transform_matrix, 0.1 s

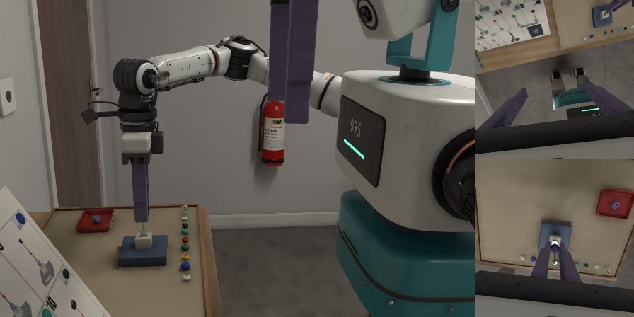R 499 -150 103, 0 0 -100, 7 -100 0, 19. L 278 126 371, 0 0 -100, 0 -100 0, 128. Base. Camera 361 628 453, -5 -95 -29, -100 5 2
right matrix: 0.998 0.070 0.001 0.499 0.070 -0.998 -0.005 -0.150 0.001 0.005 -1.000 0.103; gripper: 0.019
left matrix: 1.000 0.000 -0.001 0.278 0.000 -1.000 -0.002 0.126 -0.001 0.002 -1.000 0.371; gripper: 0.128
base: 0.000 0.000 0.000

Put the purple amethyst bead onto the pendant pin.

right matrix: 0.998 0.070 -0.001 0.499 0.070 -0.998 0.003 -0.150 0.000 -0.003 -1.000 0.083; gripper: 0.034
left matrix: 1.000 0.000 -0.001 0.278 0.000 -1.000 -0.001 0.126 -0.001 0.001 -1.000 0.370
